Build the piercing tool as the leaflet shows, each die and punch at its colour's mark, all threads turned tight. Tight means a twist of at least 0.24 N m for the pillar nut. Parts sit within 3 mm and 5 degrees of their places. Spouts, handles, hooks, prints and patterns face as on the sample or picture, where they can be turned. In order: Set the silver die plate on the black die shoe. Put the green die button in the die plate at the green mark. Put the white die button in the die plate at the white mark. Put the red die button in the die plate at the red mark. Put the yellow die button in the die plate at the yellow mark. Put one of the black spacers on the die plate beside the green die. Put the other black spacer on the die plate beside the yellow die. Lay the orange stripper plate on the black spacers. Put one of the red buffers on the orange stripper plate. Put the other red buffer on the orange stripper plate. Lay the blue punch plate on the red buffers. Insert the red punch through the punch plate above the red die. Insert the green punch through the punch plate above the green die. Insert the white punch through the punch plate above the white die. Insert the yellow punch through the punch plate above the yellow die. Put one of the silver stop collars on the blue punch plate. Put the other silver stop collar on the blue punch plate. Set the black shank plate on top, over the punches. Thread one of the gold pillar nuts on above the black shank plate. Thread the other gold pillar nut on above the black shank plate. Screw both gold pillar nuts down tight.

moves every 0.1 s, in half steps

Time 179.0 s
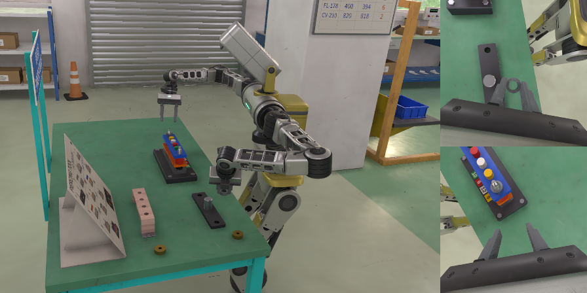C523 R443673732499592460400500502052e505627791 L508686594501587549600500498029e575629543

R488516572509500500500 L427466602
R492508539 L427466602
R496502515 L426466600e361474507
L426464600e361468520
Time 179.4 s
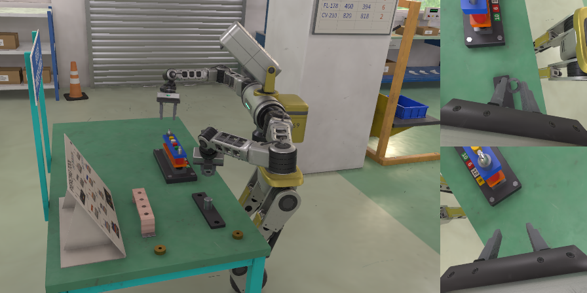C523 R441675742499593463400500502052e507628792 L492678616501587550600500498029e546625541

L426464600e364464536
Re500492500 L427464602e369464551
R500500500 L426464600
L426466600
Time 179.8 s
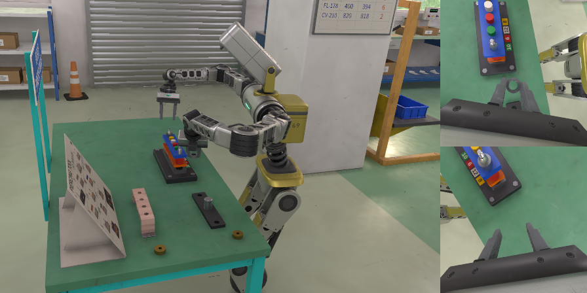C523 R441675742499593464400500502052e507627792 L477671637501587550600500498029e518618551

L429474596
L439482580
L455492555
L473500531e474490530
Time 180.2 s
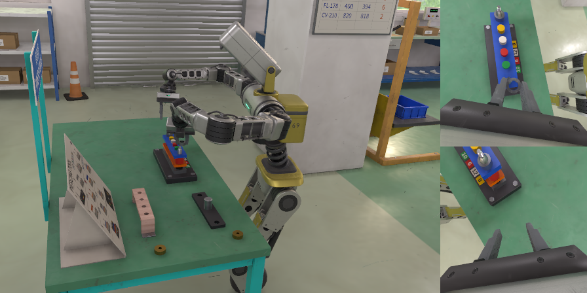C523 R441675742499593464400500502052e507627792 L465667655502587550600499498029e501615565

Le492494511
hold
L499500498
hold
